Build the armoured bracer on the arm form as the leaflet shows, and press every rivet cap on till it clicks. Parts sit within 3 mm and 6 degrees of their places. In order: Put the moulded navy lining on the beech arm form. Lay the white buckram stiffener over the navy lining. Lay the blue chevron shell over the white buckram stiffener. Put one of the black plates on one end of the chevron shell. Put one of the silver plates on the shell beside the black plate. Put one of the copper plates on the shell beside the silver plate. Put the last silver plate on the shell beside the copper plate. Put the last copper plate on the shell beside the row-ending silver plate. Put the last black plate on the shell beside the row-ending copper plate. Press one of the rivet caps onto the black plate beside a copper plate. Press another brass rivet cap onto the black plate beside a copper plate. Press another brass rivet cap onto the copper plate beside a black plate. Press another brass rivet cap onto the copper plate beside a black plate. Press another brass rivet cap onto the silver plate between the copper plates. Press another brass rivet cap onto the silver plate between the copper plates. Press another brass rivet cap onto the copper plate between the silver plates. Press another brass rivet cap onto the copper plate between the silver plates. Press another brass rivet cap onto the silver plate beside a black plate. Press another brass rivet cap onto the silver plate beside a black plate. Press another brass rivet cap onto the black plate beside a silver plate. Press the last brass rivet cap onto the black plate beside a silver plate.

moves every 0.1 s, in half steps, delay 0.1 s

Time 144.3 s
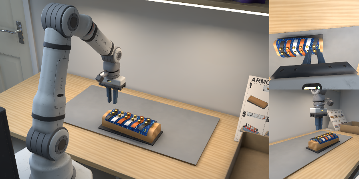C528 R479687568500600500410500544019e444576499

R491428482498500501540
R493452485500500500540
R496470488500500500533
R498486494
hold
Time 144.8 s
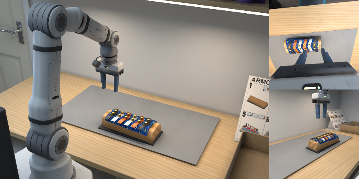C528 R477670563500600500410500544054e438573488

hold
hold
hold
hold
hold
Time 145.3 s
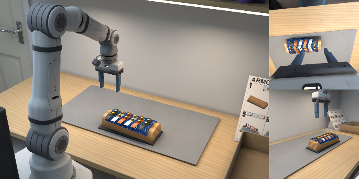C528 R477670563500600500410500544069e438573488

hold
hold
hold
hold
hold
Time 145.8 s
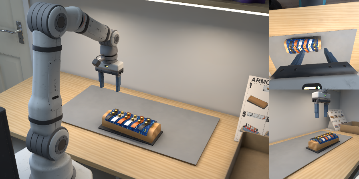C528 R477670563500600500410500544069e438573488

done
